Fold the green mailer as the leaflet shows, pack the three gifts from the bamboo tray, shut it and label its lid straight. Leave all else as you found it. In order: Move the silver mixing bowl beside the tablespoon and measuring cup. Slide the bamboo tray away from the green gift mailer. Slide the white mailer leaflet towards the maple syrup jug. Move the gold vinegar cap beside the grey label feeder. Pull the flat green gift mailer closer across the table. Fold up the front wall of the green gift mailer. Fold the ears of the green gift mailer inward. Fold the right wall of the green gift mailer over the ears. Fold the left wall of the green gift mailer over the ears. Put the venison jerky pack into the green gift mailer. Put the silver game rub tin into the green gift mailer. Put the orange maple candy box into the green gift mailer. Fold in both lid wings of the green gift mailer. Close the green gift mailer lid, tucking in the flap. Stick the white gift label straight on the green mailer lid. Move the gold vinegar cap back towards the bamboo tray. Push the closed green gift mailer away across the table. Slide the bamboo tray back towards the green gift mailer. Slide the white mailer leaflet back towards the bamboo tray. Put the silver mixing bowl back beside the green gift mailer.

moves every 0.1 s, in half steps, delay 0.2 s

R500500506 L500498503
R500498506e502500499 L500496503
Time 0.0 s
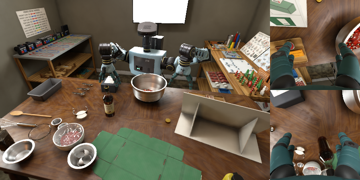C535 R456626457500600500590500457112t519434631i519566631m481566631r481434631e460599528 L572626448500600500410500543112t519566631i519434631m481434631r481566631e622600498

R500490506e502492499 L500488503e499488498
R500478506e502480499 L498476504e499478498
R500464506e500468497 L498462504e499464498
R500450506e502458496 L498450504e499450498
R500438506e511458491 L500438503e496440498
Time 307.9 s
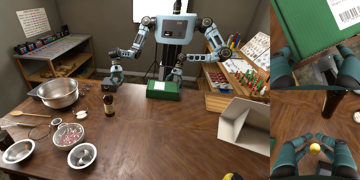C535 R468640470508584446401499485006t518487628i519509627m481521631r481479631e499616564 L575661500472588462420500560103t519560631i519440631m481441631r481559631e666604514

L423502403480500514500e441502479
L419502398479500515500e435504482
L415500393479500515500i500502501e431514493
L415502393480500517500e428520501
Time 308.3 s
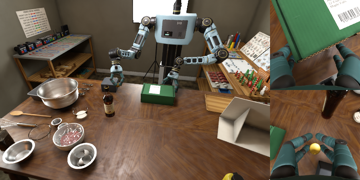C535 R468640470508584446401499485006t518487628i519509627m481521631r481479631e499616564 L564662486466582454420500560103t518560631i519440631m481441631r481559631e658605511

L415502393480500517500t500498501
L417502395480500517500
L418502396479500515500
L422500401479500515500e409494498
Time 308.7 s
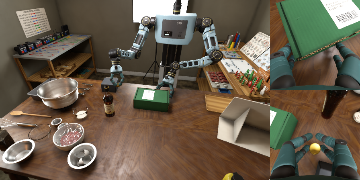C535 R467640470508584446401499485006t518487628i519509627m481521631r481479631e499616564 L551663469460575446420500559102t518559631i519441631m481441631r481559631e647607510

L426500406480500514500t501499500e405494505
L431500412482500513500i500502500e405494512
L437500419483500514500e402490514
R503498503 L446500430486500512500e405484515
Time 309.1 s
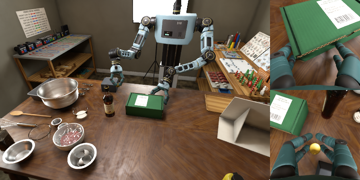C535 R467640470508584446401499485006t518487628i519509627m481521631r481479631e499616564 L538663453455566439420500559102t518558631i519441631m481441631r481559631e633607510

L455498444488500510500e412480517
L472498464e435484516
L485498482e459490511
Lt499500500
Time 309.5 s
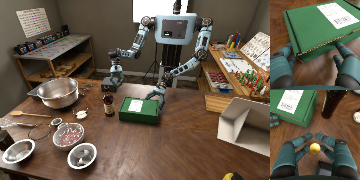C535 R467640470508584446401499485006t518487628i519509627m481521631r481479631e499616564 L529663441452558435420500560101t519558631i519441631m481441631r481559631e619606512

Li500500501
Lt500501500i500500501
Li500500501
Li500500499
